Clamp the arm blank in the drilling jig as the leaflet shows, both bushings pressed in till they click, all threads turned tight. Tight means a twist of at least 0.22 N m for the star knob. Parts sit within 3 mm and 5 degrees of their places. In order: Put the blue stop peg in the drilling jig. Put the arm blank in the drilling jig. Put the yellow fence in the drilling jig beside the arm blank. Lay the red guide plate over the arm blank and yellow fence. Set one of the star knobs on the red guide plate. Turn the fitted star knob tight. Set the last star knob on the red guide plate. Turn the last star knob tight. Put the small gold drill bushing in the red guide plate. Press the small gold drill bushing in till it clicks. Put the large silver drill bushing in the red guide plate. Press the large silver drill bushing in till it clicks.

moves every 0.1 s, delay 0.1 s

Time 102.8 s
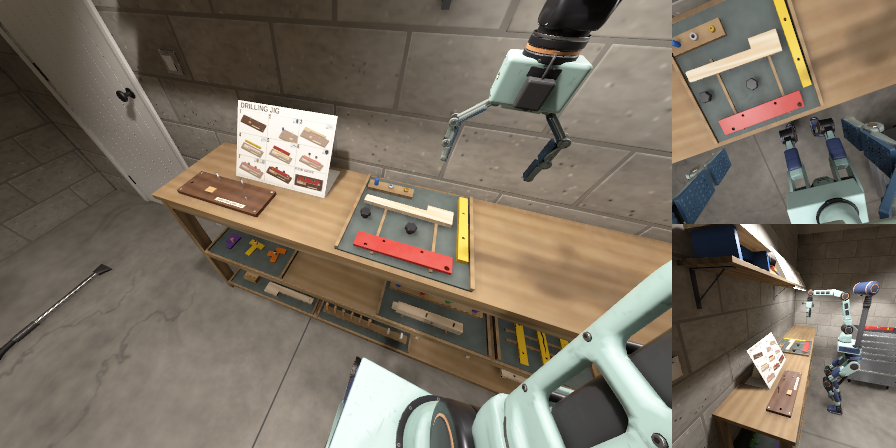C549 R572560344499600500589501455138e547496260

hold
B500501500
B500503500
B501507501
B502510502
B502513502
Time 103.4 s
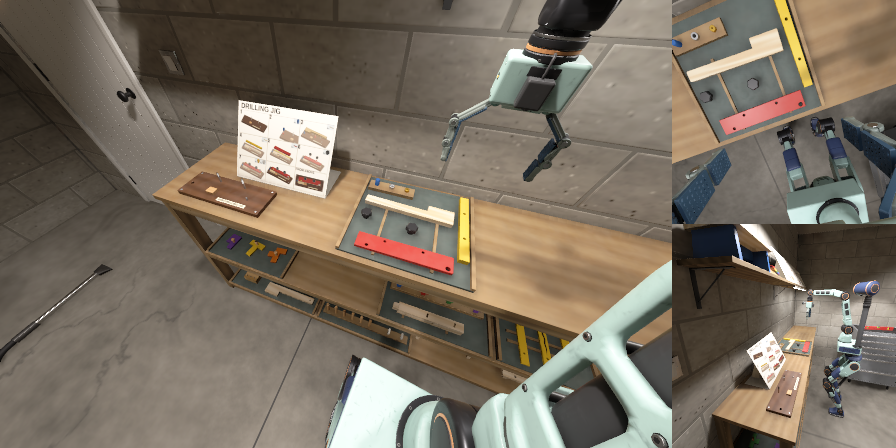C548 R572560345499600500589501455138e547496260

B502516502
B503520503
B503523504
B503525504
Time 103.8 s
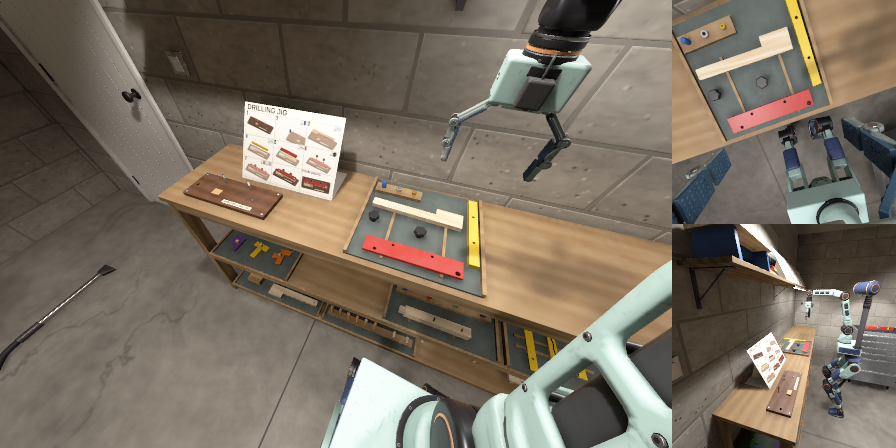C549 R572560344499600500589501455138e547496260

B504527504
B504530504
B504532505
B505534505
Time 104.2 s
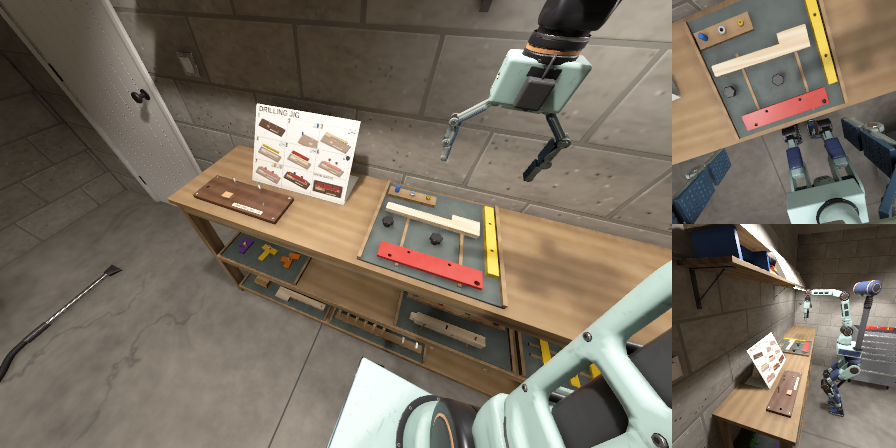C549 R572560344499600500589501455138e546496260

B505535505
B505536506
B505537506
B505538506
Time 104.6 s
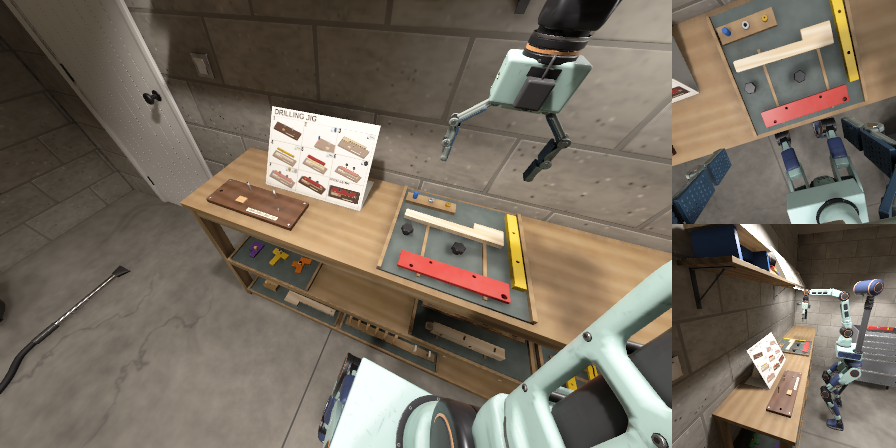C549 R572560344499600500589501455138e547496260

B505539505
B505539506
B505539506
B505538506
